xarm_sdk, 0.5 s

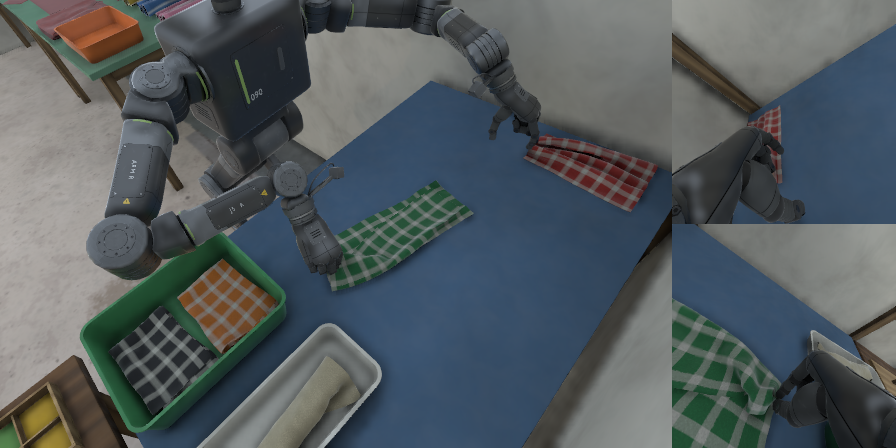R 427 -196 44, 0 0 -100, 95 -31 0, 0, tips 15 36 125, 17 51 126, 6 45 64, -10 42 57, -22 41 52. L 569 314 107, 0 0 -100, -98 -18 0, 48, tips 15 -4 124, 15 -89 125, 6 -44 74, -10 -41 66, -21 -39 59. Base. Camera 778 -454 740, -48 39 -79, 74 66 -12
right.set_servo_cartesian([426.8, -196.4, 43.5, 179.9, 0.1, 72.2])
right.set_gripper_position(0)
right.move_thumb(14.6, 36.0, 124.8)
right.move_index(16.6, 51.1, 125.5)
right.move_middle(6.0, 44.6, 64.5)
right.move_ring(-9.9, 42.1, 57.2)
right.move_little(-21.8, 41.3, 52.3)
left.set_servo_cartesian([568.9, 314.0, 106.6, 179.9, 0.0, -79.9])
left.set_gripper_position(421)
left.move_thumb(14.7, -3.9, 124.5)
left.move_index(15.1, -89.3, 125.2)
left.move_middle(6.4, -43.8, 74.4)
left.move_ring(-10.0, -40.5, 66.1)
left.move_little(-21.3, -39.3, 59.2)
base.move(0.0, 0.0, 0.0)

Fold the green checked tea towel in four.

right.set_servo_cartesian([417.9, -194.7, 29.4, 180.0, 0.1, 72.2])
right.move_thumb(15.6, 45.1, 122.2)
right.move_index(17.6, 43.2, 122.7)
right.move_middle(6.0, 44.6, 64.4)
right.move_ring(-10.0, 41.6, 57.8)
right.move_little(-21.1, 41.1, 52.6)
left.set_servo_cartesian([569.0, 313.8, 106.5, 179.9, 0.0, -79.9])
left.set_gripper_position(424)
left.move_thumb(14.9, -3.8, 124.1)
left.move_index(14.7, -89.5, 125.4)
left.move_middle(5.7, -43.3, 74.8)
left.move_ring(-10.2, -39.9, 65.9)
left.move_little(-21.9, -40.0, 58.5)
base.move(0.0, -0.1, 0.0)
